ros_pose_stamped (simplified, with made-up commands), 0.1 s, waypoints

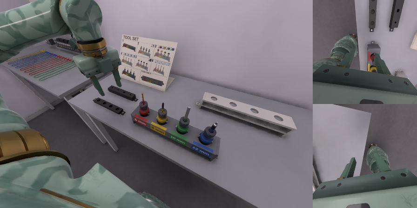R 314 -402 1053, 0 0 -100, -92 -40 0, 55. L 352 331 1083, 1 -1 -100, 97 -25 1, 58. Base. Head 28 46. Camera 163 39 1311, 61 33 -72, 48 -88 0
right_pose: {position: {x: 0.3135, y: -0.4025, z: 1.0529}, orientation: {x: 0.836, y: -0.549, z: -0.001, w: 0.001}}
right_gripper: {position: 0.0551}
left_pose: {position: {x: 0.3519, y: 0.3306, z: 1.0831}, orientation: {x: 0.789, y: 0.614, z: 0.000, w: 0.009}}
left_gripper: {position: 0.0585}
base: {forward: 0.0000, left: 0.0000, turn_left: 0.000}
head: {pan: 0.497, tilt: 0.799}

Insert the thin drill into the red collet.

right_pose: {position: {x: 0.3136, y: -0.4020, z: 1.0533}, orientation: {x: 0.836, y: -0.548, z: 0.000, w: -0.002}}
left_pose: {position: {x: 0.3280, y: 0.3746, z: 1.0731}, orientation: {x: 0.785, y: 0.619, z: 0.000, w: 0.003}}
left_gripper: {position: 0.0738}
base: {forward: -0.0001, left: -0.0003, turn_left: -0.001}
head: {pan: 0.495, tilt: 0.799}
